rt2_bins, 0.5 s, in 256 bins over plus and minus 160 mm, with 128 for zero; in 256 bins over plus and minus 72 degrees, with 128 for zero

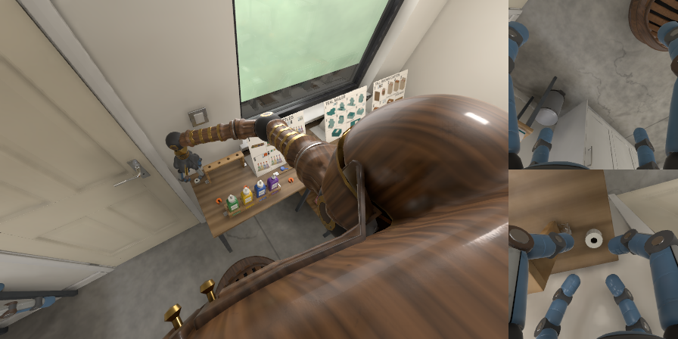R 742 -59 907, 6 -1 -100, 90 44 5, 67, tips 0 -47 178, 40 0 178, 0 40 178, -40 0 178. L 366 516 1193, 0 0 -100, 0 -100 0, 195, tips 0 110 179, 110 0 179, 0 -110 179, -110 0 179. Base. Head -35 55. Camera 95 -38 1732, 47 -33 -82, -57 -82 0

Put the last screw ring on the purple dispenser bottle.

0 131 128 92 128 128 128 169 128 129 129 136 128 131 128 136 131 121 128 131 128 128 128 128 128 128 0 128 128 128 128 128 128 128 128 128 128 128 128 128 128 128 128 128
